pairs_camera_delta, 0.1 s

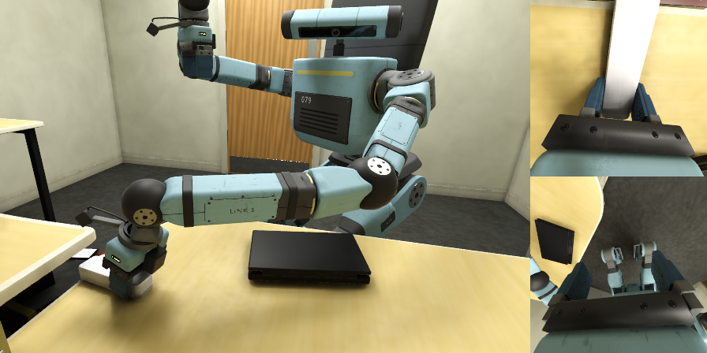R -176 -271 786, -3 94 33, -53 -30 80, 94. L -244 187 554, -34 84 43, 37 -30 88, 42. Camera 387, 3 -94 -33

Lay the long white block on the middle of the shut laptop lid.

R: position x=+5 y=+5 z=-1 rotation rx=-0.4 ry=-1.4 rz=+0.2 | L: position x=+2 y=-6 z=-1 rotation rx=+0.0 ry=+0.5 rz=+0.2 grip=-10
